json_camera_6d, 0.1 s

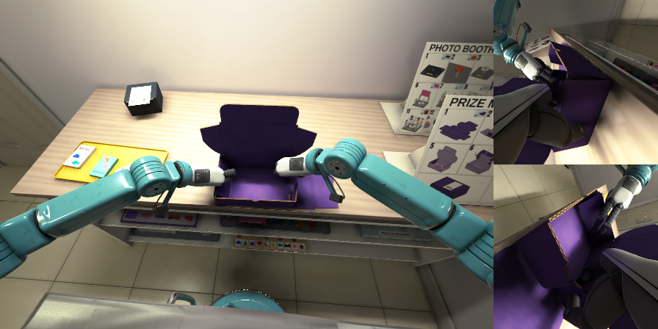R 128 26 641, 12 17 98, -99 -8 13, 0, tips 17 36 107, 20 50 108, 6 45 61. L -93 33 628, 4 -4 100, -100 0 4, 21, tips 19 -50 121, 21 -88 126, 3 -84 127. Base. Head 5 54. Camera 564, 0 -58 -81
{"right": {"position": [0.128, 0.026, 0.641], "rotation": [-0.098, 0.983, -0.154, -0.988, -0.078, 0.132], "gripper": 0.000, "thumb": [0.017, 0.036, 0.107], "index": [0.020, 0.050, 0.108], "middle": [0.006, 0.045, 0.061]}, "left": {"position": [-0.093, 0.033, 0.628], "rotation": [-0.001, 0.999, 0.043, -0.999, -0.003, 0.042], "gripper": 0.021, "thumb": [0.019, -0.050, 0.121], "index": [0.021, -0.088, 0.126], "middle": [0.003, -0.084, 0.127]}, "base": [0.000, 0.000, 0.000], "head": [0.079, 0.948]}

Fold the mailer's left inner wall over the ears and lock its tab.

{"right": {"position": [0.129, 0.035, 0.649], "rotation": [-0.095, 0.981, -0.167, -0.988, -0.072, 0.137], "gripper": 0.000, "thumb": [0.021, 0.060, 0.092], "index": [0.023, 0.031, 0.092], "middle": [0.007, 0.045, 0.063]}, "left": {"position": [-0.094, 0.034, 0.633], "rotation": [-0.004, 1.000, 0.025, -1.000, -0.005, 0.024], "gripper": 0.006, "thumb": [0.018, -0.063, 0.115], "index": [0.021, -0.079, 0.126], "middle": [0.004, -0.075, 0.126]}, "base": [0.000, 0.000, 0.000], "head": [0.078, 0.949]}
